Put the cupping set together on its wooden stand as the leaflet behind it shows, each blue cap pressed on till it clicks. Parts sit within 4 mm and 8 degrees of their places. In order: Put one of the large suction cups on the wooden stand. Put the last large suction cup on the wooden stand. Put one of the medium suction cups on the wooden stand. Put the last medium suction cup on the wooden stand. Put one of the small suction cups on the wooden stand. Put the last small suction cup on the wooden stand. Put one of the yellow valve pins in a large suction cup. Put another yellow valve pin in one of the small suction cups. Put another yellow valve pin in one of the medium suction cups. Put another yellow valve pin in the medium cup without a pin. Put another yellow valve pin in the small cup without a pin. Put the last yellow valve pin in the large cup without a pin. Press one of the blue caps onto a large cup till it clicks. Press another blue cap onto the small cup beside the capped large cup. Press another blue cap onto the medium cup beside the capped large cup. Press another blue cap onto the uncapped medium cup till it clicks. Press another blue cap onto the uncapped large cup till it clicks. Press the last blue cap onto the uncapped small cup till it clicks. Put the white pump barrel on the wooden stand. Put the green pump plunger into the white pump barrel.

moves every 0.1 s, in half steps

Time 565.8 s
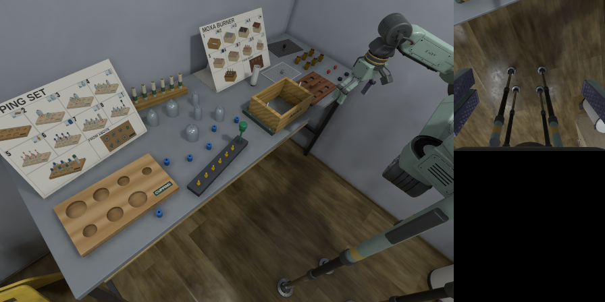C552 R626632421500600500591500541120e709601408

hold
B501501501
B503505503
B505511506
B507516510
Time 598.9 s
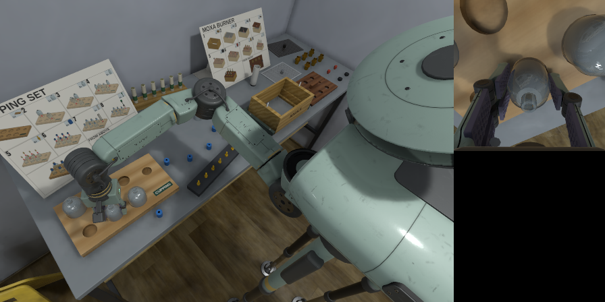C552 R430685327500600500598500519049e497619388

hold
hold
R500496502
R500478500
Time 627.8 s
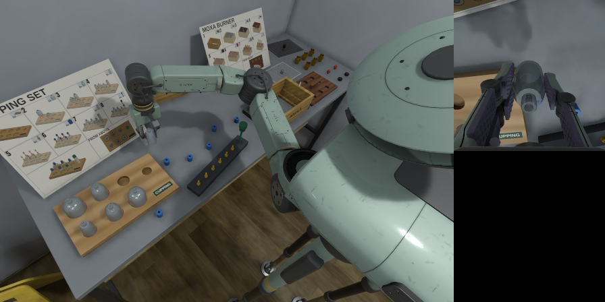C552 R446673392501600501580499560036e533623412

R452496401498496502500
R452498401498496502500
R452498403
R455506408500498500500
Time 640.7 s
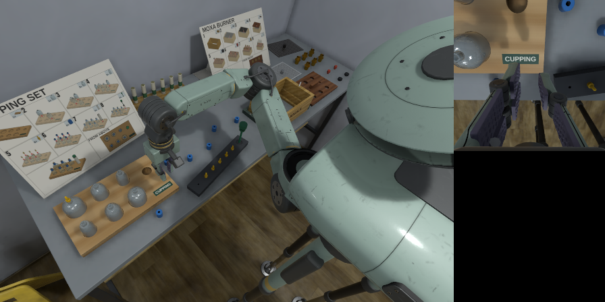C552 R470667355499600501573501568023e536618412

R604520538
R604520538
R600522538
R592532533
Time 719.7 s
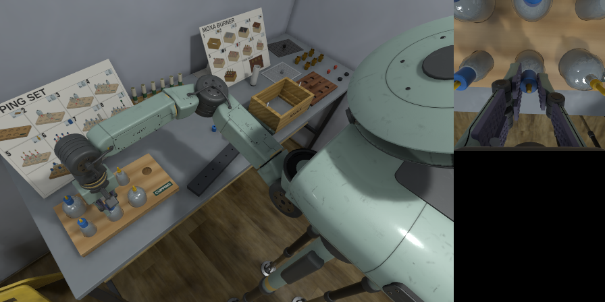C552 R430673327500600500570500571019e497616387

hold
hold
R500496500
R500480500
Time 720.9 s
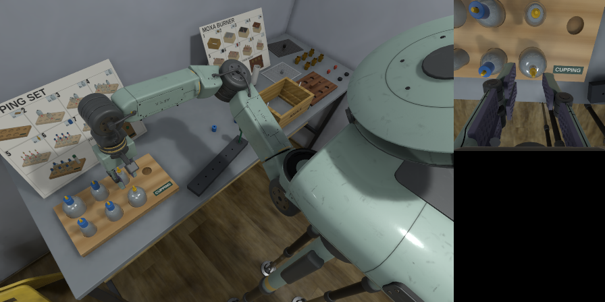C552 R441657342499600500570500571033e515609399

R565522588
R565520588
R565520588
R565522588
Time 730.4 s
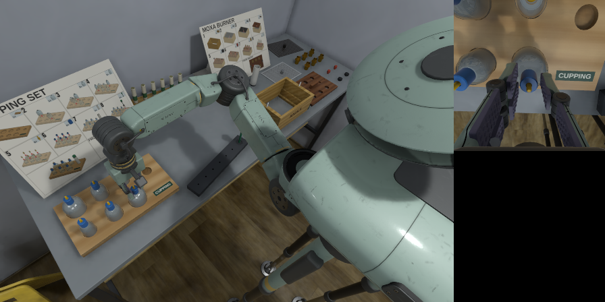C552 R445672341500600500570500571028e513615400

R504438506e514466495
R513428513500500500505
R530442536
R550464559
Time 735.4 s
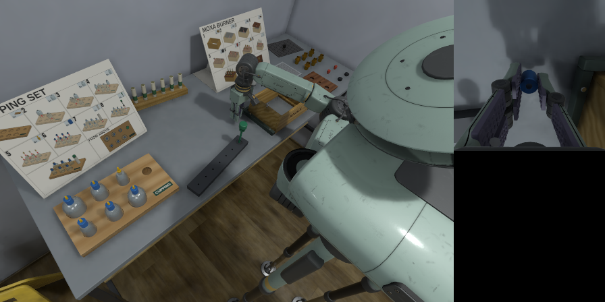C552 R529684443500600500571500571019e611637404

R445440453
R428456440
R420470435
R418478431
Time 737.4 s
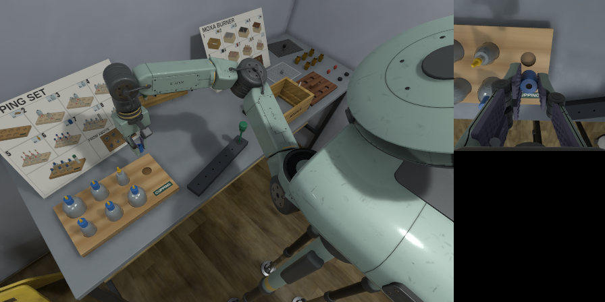C552 R443658369501600500571499571019e526612406

R422488432
R433506442
R450518459
R473528478
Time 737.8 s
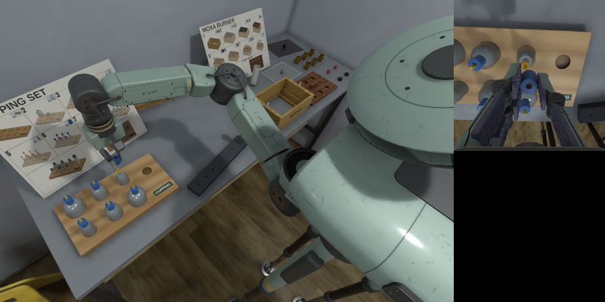C552 R430659357501600500571499571019e510611397

R492528494
R498520500
R500510500
R500504500
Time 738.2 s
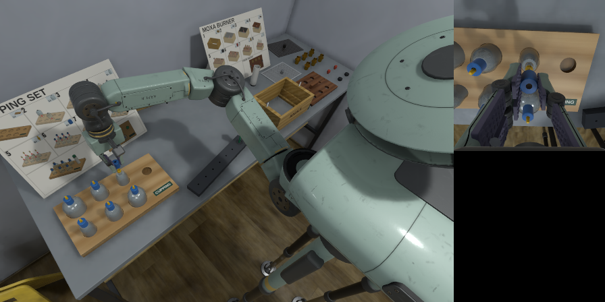C552 R429663357500600500570500571019e509614397

hold
hold
hold
R500512500500500500490
R500526500
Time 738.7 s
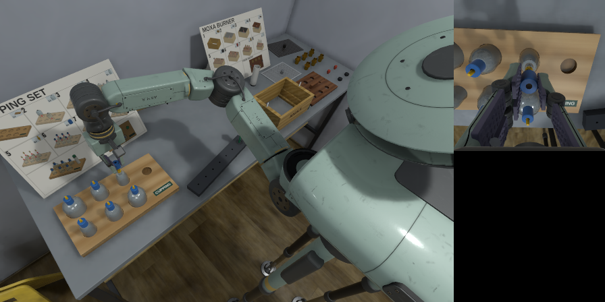C552 R429665357500600500570500571019e509614397

R500536500
R500538500
R502532500
R500524500
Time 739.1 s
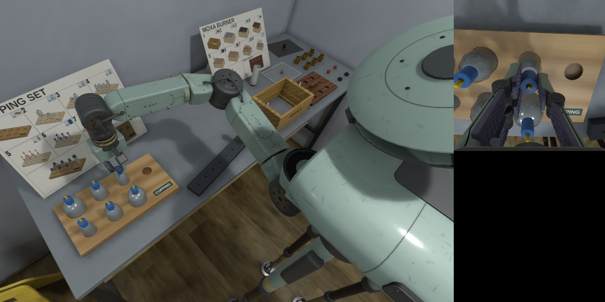C552 R429672357500600500571500571019e509617398

R500512500
hold
hold
R500508500
R500518500
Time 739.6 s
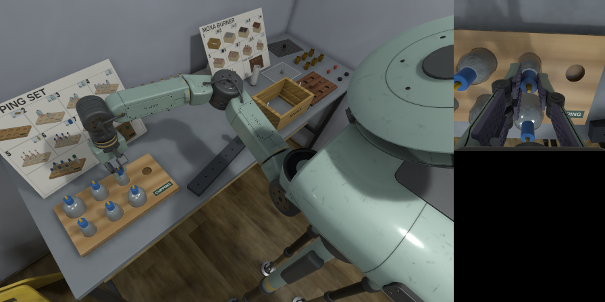C552 R429673357500600500571500571019e509618399

R500524500
R500528502
R500530502
R500528500
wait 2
R500514500
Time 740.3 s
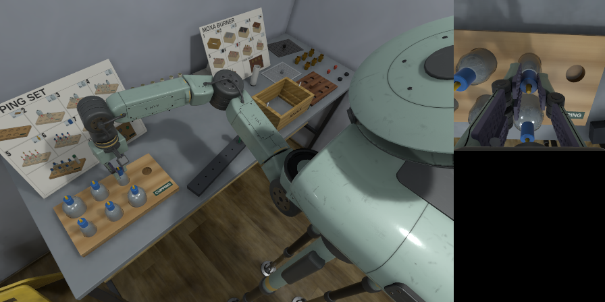C552 R429673357499600500571500571019e509619399

R500504500500500498510
R500502500500500500509
R500500500500500500500
hold
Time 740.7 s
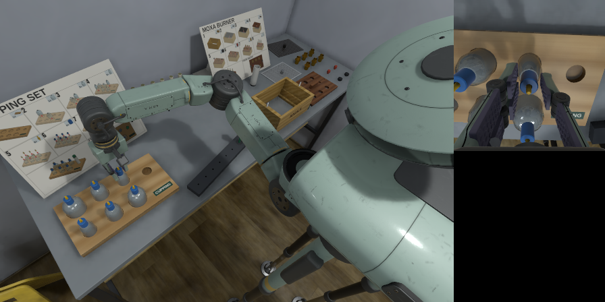C552 R429674357500600500571500571028e509619399

R500496500
R500480500
R500456502
R506434508
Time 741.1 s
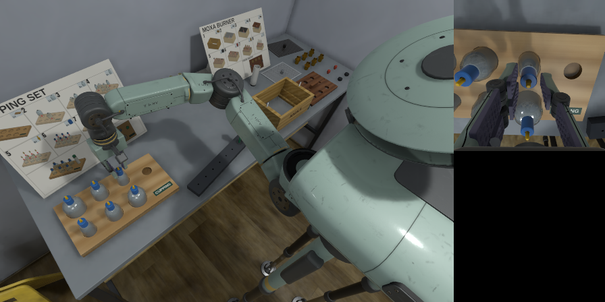C552 R429669357500600500571500571028e509616398

R513422517500502500518
R532432542500504500500e541464512
R550452567500506500500e564472528
R563476582500510500500
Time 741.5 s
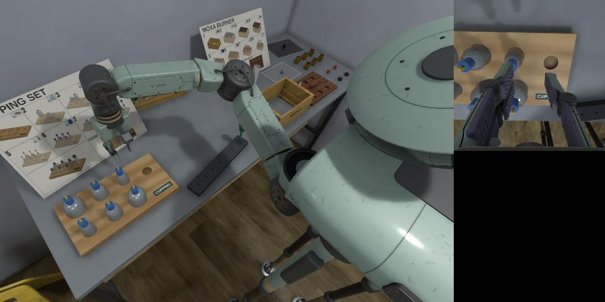C552 R436655366500600500572500569043e518609401

R567488590500512498500
R567496590500510498500
R567498588500510498500
R569496592500514500500
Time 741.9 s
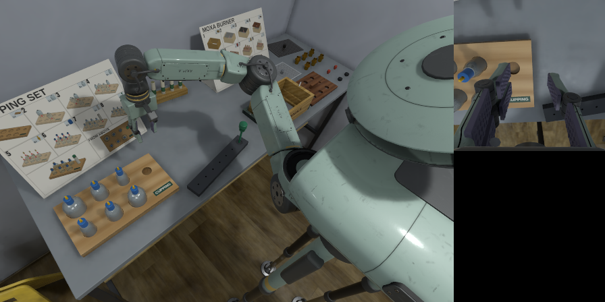C552 R450653385500600500578500563046e536610409

R567496590500514500500
R565496588500514498500
R567498588500514498500
R567498590500514498500
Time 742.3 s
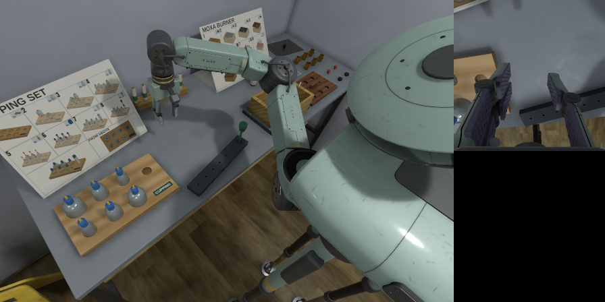C552 R465652404500600500584501554046e553612413

R567496590500514498500
R567496590502514500500
R567496590502514500500
R567496590500516500500
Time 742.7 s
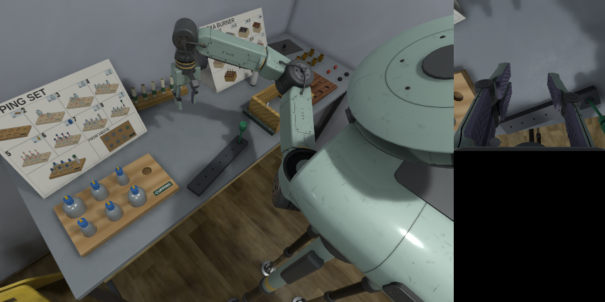C552 R479651424499600500589501545046e566613414

R567496590500516498500e546498493
R569496592502516498500
R567496590502514500500
R565496588500514500500
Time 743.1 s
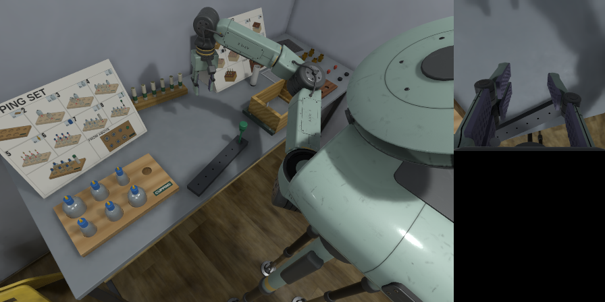C552 R494650443500600500594501535046e575614413

R567498590500514498500
R567496590502514498500
R567496588502512500500
R567496590502512500500
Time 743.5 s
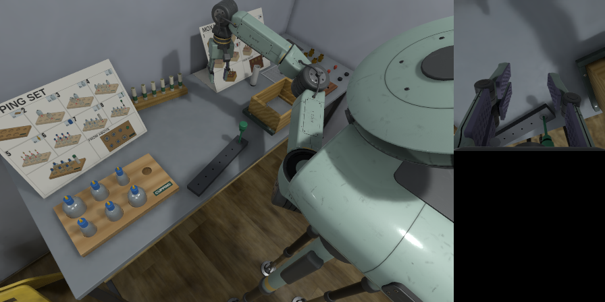C552 R508649462500600499597500525046e579615412

R567496590502512500500
R565496588502510500500
R563498586502510500500
R559510583502508498500
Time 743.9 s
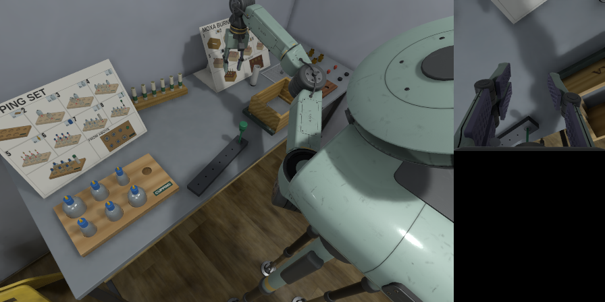C552 R523649481499600499598501517046e575615413

R550524569502506498500
R531532542
R511532519
R500520506
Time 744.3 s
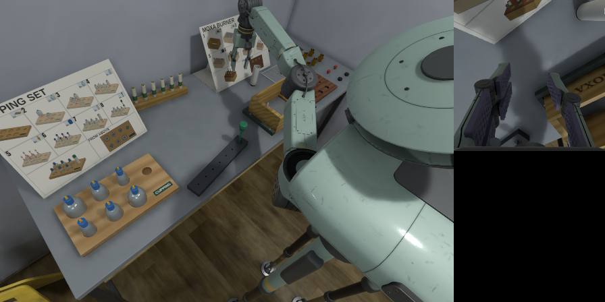C552 R530655491500600499599500515046e571618415

hold
R500500500502500500500
hold
hold
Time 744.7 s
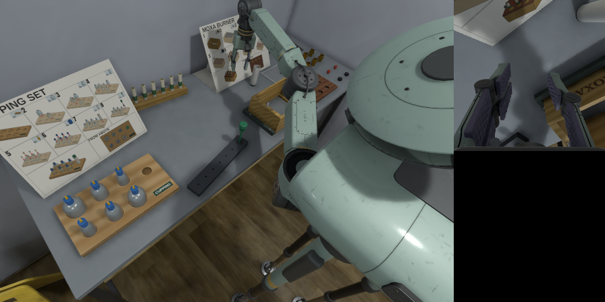C552 R531656491500600500599500515046e572619415

hold
B500496500
B500489501
R500500502 B499481501
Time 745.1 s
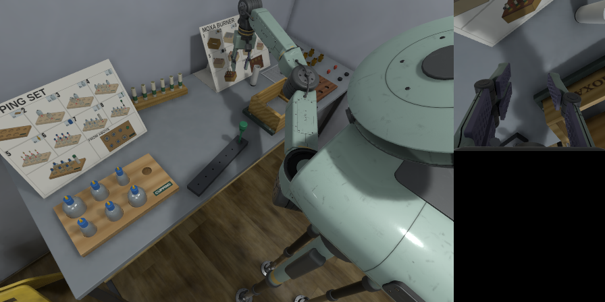C552 R531656492500600500599500515046e573619416

B499474501
B499468502
B499464503
B499462503
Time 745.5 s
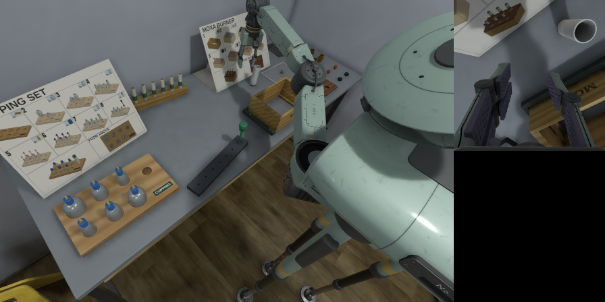C552 R540656501500600500599500515046e582619424

B499461502
B499463502
B499465502
B499470502
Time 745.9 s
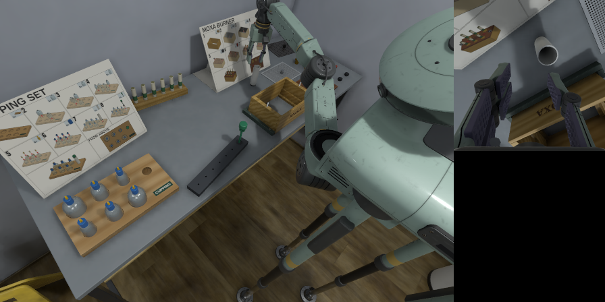C552 R551656511500600500599500516046e593619435

B500477501
B500484501
B500492501
hold
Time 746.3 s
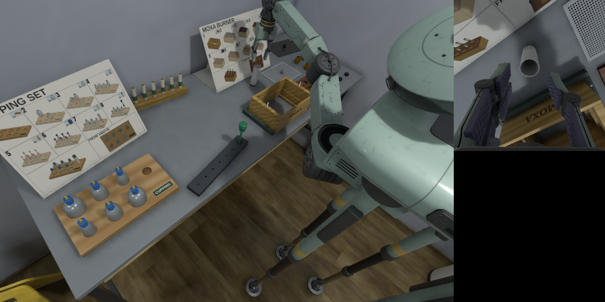C552 R556656516500600500599500516046e599619440

hold
hold
hold
hold
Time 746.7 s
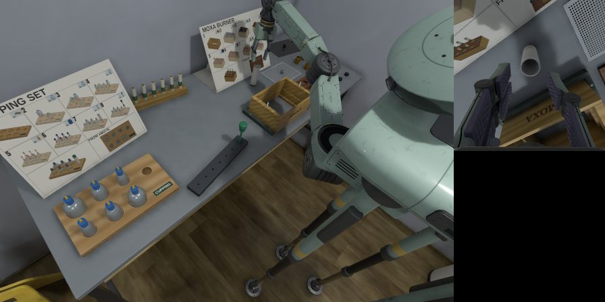C552 R556656516500600500599500516046e598619440

hold
R500516502
R500532502
R502538502
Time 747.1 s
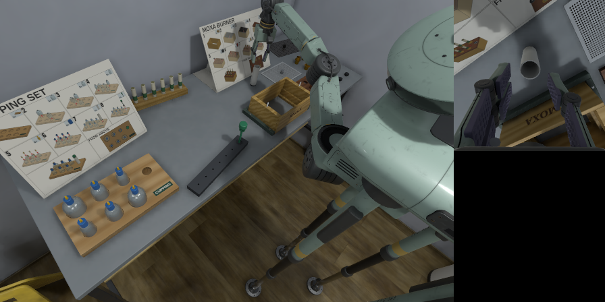C552 R556659516500600500599500516046e599620440

R502532502
R500518502
R500506500
hold
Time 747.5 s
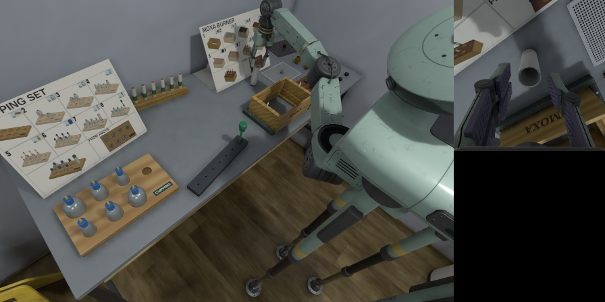C552 R556663516500600500599500516046e601622440

hold
R500512498
R500526496
R502536498
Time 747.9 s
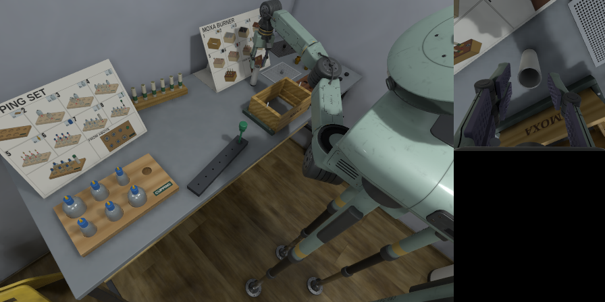C552 R556666516500600500599500516046e602624440

R500538498
R500532500
R500522500
R500512500
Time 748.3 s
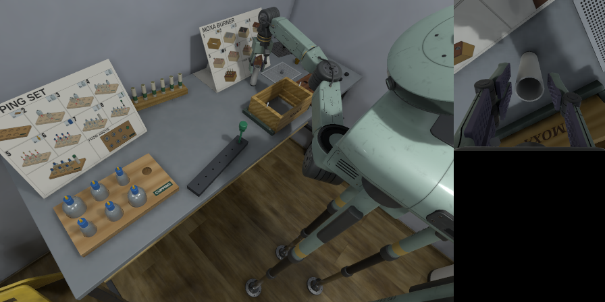C552 R556672515500600500599500516046e604627441

hold
R500500500
hold
R500500500500500500479
hold
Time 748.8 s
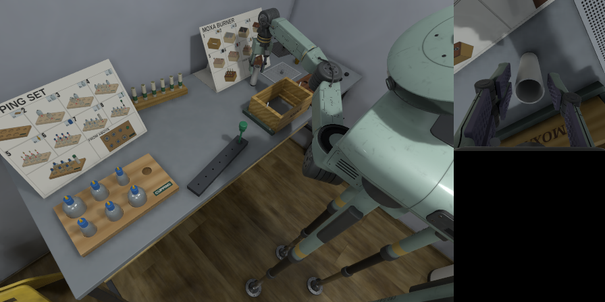C552 R556673515500600500599500516044e605627441

hold
hold
hold
hold
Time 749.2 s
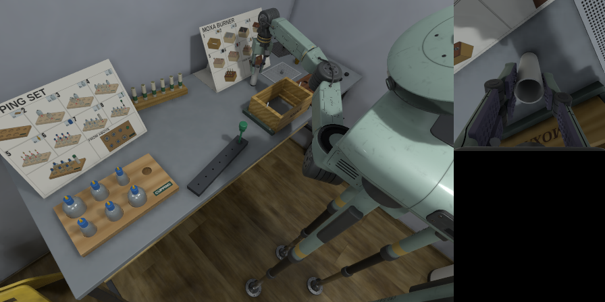C552 R556673515500600500599500516031e605627441

R500496500
R500480498500500500493
R496460494500500500504
R481446475500498500500
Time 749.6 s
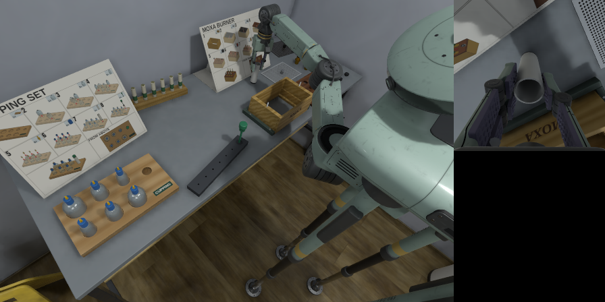C552 R555668514500600500599500516030e604625441

R464444453500496500500
R449460432500494500500
R439478416498494500500
R436492411498492500500
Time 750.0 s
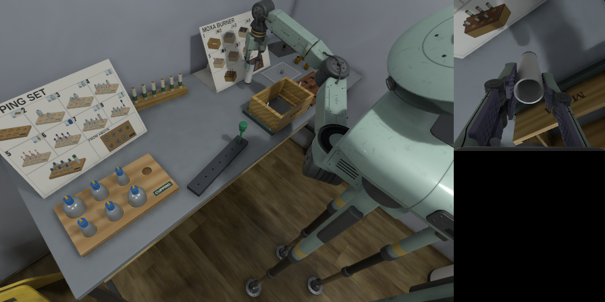C552 R544660499500600501598499521030e607620439

R436496413498492500500
R434498411498490500500
R432498411498490502500
R434498413498490502500
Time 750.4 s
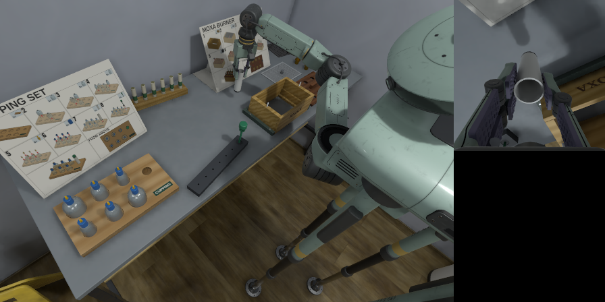C552 R530660480500600501596500527030e608619438

R432498411498490500500
R432498409498488500500
R434498411498488500500
R434498411498488500500
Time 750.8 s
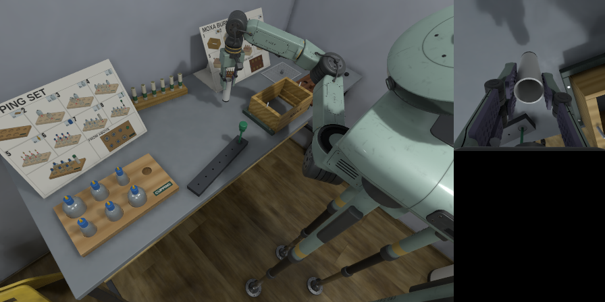C552 R516659461500600500594500535030e602618439

R432498411498490500500
R432498411498488500500
R434498411500488502500
R434498413500488502500
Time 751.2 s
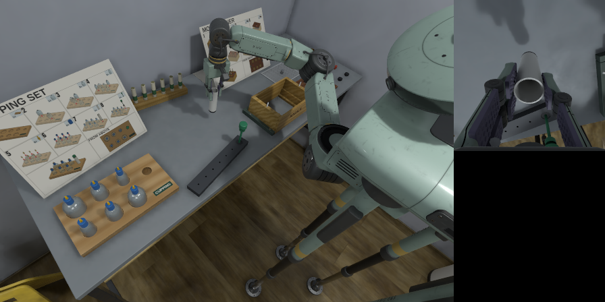C552 R502659442500600501590500543030e591616439

R436498413498488500500
R434498413498488500500
R434498411500488500500
R432496409500488502500
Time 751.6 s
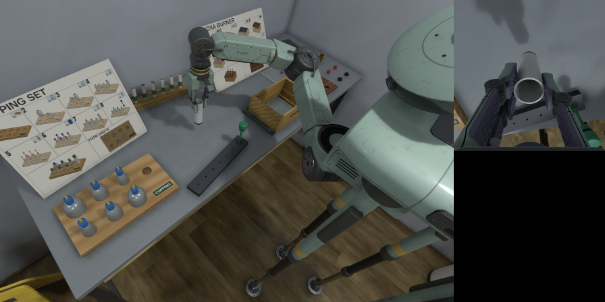C552 R487658423501600500586499551030e577614438

R434496413500490502500
R434498413498490500500
R434498411498490500500
R434498411500490502500
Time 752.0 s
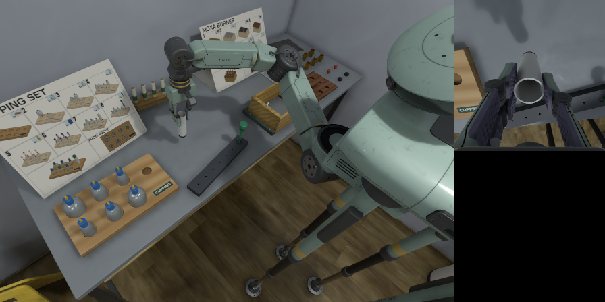C552 R473658404501600500582500558030e559613433

R436498413500490502500
R436498413500490500500
R434498411500490500500
R434496411500492502500
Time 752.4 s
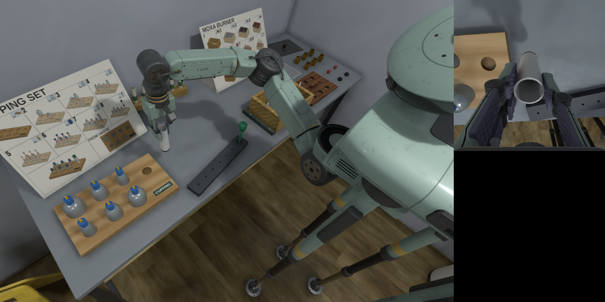C552 R459657385501600500577499563030e542612424

R436500415500494502500
R441512422500494502500
R451526436500494502500
R470534461
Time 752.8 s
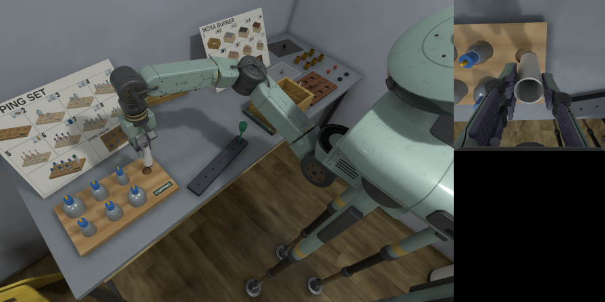C552 R449660371501600500575499566030e527613412

R487532483
R496522496
R500514500
R500508500
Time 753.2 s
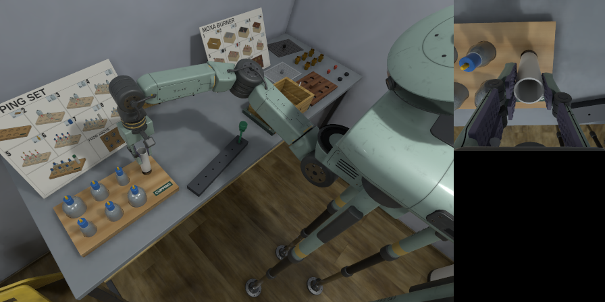C552 R447665368500600500575500566030e525616412

hold
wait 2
R500502500
R500506500
R500510500
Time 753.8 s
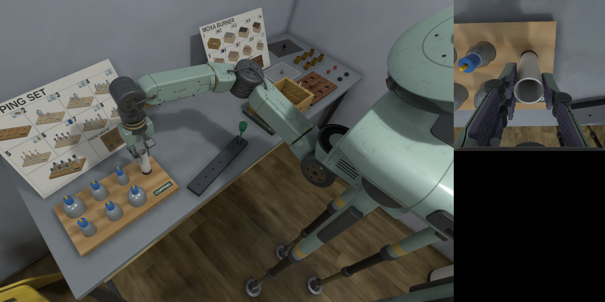C552 R447666368500600500575500567030e525616412

R500512500
R500512500
R500512500
R500512500
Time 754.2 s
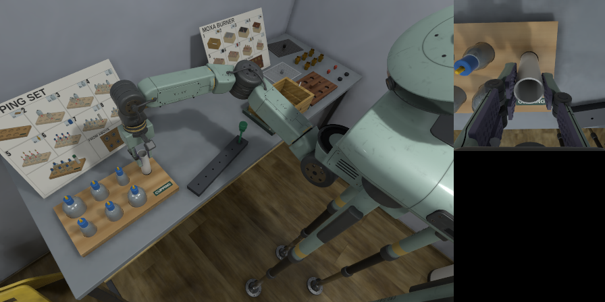C552 R447668368500600500575500566030e525617412

R500512500
R500508500
R500504500
hold
hold
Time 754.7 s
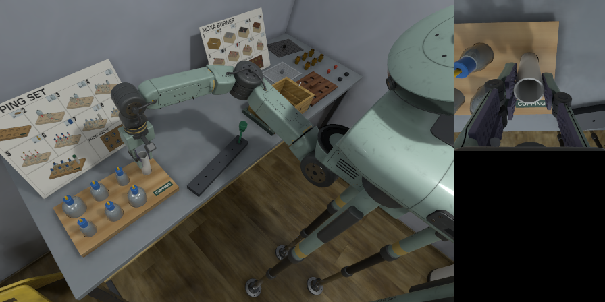C552 R447670368500600500575500566030e525618413

R500502500500500500510
hold
hold
hold
